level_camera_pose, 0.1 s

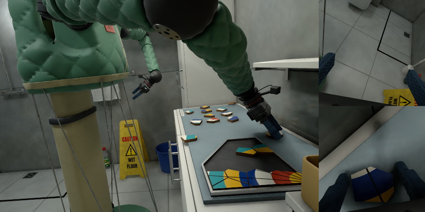R 398 273 647, 48 82 -31, -54 0 -84, 75. L -206 182 1370, -84 55 1, -12 -20 97, 110. Camera 305, -2 20 98, 99 11 0
R600568412548582469446500416075 L448546593416555501488480597110

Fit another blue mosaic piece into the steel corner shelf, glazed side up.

R600568412548583470446500416052
